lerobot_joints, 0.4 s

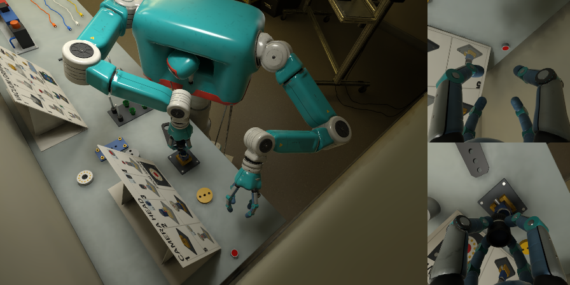R joints 97 14 -89 99 -88 73 -141, 319 51 120, 0 -1 -100, 44 90 -1, 27, tips 0 -20 122, 20 0 122, 0 20 122, -20 0 122. L joints 31 60 -30 126 36 -85 8, 489 321 161, 65 6 -76, -55 73 -41, 60, tips 0 37 123, 37 0 123, 0 -37 123, -37 0 123. Torso joints 510. Base. Camera 797 275 920, -55 -12 -83, -32 94 8
{"right_j1.pos": 96.7, "right_j2.pos": 14.3, "right_j3.pos": -89.1, "right_j4.pos": 99.2, "right_j5.pos": -87.7, "right_j6.pos": 73.4, "right_j7.pos": -140.7, "right_grip.pos": 21, "right_thumb_x.pos": 0.0, "right_thumb_y.pos": -20.1, "right_thumb_z.pos": 121.9, "right_index_x.pos": 20.4, "right_index_y.pos": 0.0, "right_index_z.pos": 122.4, "right_middle_x.pos": 0.0, "right_middle_y.pos": 20.3, "right_middle_z.pos": 122.1, "right_ring_x.pos": -19.9, "right_ring_y.pos": 0.0, "right_ring_z.pos": 121.8, "left_j1.pos": 31.4, "left_j2.pos": 60.2, "left_j3.pos": -30.1, "left_j4.pos": 126.4, "left_j5.pos": 36.4, "left_j6.pos": -85.0, "left_j7.pos": 8.5, "left_grip.pos": 48, "left_thumb_x.pos": 0.0, "left_thumb_y.pos": 37.0, "left_thumb_z.pos": 123.4, "left_index_x.pos": 36.5, "left_index_y.pos": 0.0, "left_index_z.pos": 123.1, "left_middle_x.pos": 0.0, "left_middle_y.pos": -36.6, "left_middle_z.pos": 123.1, "left_ring_x.pos": -36.6, "left_ring_y.pos": 0.0, "left_ring_z.pos": 123.1, "t1.pos": 509.8, "forward.pos": 0.0, "left.pos": 0.0, "turn_left.pos": 0.0}

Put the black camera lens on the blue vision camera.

{"right_j1.pos": 96.3, "right_j2.pos": 12.8, "right_j3.pos": -88.9, "right_j4.pos": 97.7, "right_j5.pos": -88.1, "right_j6.pos": 73.1, "right_j7.pos": -146.7, "right_grip.pos": 10, "right_thumb_x.pos": 0.0, "right_thumb_y.pos": -6.6, "right_thumb_z.pos": 115.2, "right_index_x.pos": -1.6, "right_index_y.pos": 0.0, "right_index_z.pos": 110.5, "right_middle_x.pos": 0.0, "right_middle_y.pos": -0.7, "right_middle_z.pos": 111.2, "right_ring_x.pos": 0.6, "right_ring_y.pos": 0.0, "right_ring_z.pos": 110.3, "left_j1.pos": 31.4, "left_j2.pos": 60.1, "left_j3.pos": -30.1, "left_j4.pos": 126.3, "left_j5.pos": 36.5, "left_j6.pos": -85.1, "left_j7.pos": 8.5, "left_grip.pos": 48, "left_thumb_x.pos": 0.0, "left_thumb_y.pos": 37.0, "left_thumb_z.pos": 123.5, "left_index_x.pos": 36.7, "left_index_y.pos": 0.0, "left_index_z.pos": 122.7, "left_middle_x.pos": 0.0, "left_middle_y.pos": -36.7, "left_middle_z.pos": 122.7, "left_ring_x.pos": -36.7, "left_ring_y.pos": 0.0, "left_ring_z.pos": 122.7, "t1.pos": 509.8, "forward.pos": 0.0, "left.pos": 0.0, "turn_left.pos": 0.0}
